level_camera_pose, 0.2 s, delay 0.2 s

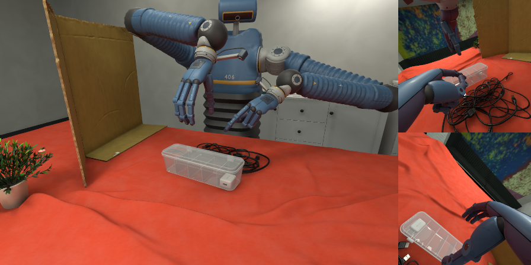R 2 161 611, 1 100 0, -54 1 -84, 98, tips 15 -15 141, 23 98 142, 6 98 142, -10 99 138. L 139 253 748, -49 86 15, 57 19 80, 0, tips 35 -90 107, 30 -118 142, 6 -31 68, -9 -29 62. Camera 357, -1 33 94, 100 3 0
R500540403501600500446501416098t500500500i500500500m500500500r500500500 L535563437451586515557519580000t500500500i500500500m500500500r500500500

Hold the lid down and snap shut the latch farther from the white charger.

done
